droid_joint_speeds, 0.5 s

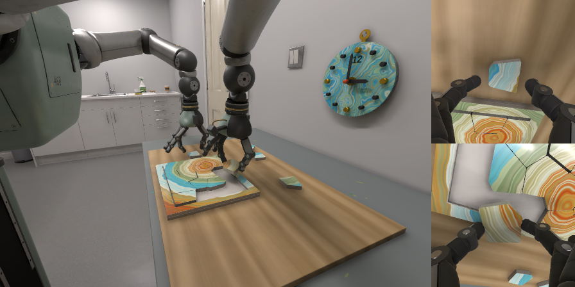R joints 102 20 -106 102 -71 10 55, 498 -34 76, -2 11 -99, -44 89 10, 45, tips 0 -33 145, 23 91 137, 0 30 147, -23 91 137. L joints 110 43 -120 121 -68 5 -10, 443 207 53, -1 -1 -100, 100 8 -1, 56, tips 0 38 145, 23 -101 131, 0 -36 147, -23 -103 129. Torso joints 672. Base. Camera 268 -501 305, 34 89 -31, 93 -36 -2

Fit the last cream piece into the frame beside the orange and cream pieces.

[-0.13, -0.14, 0.09, -0.03, 0.01, -0.10, 0.74, 0.76, 0.000, 0.000, 0.000, 0.000, 0.000, 0.000, 0.000, 0.000, 0.000, 0.000, 0.000, 0.000, -0.01, -0.01, -0.01, -0.01, 0.00, -0.01, 0.01, 0.55, 0.000, 0.000, 0.000, 0.000, 0.000, 0.000, 0.000, 0.000, 0.000, 0.000, 0.000, 0.000, 0.000, 0.000, 0.000, 0.000]
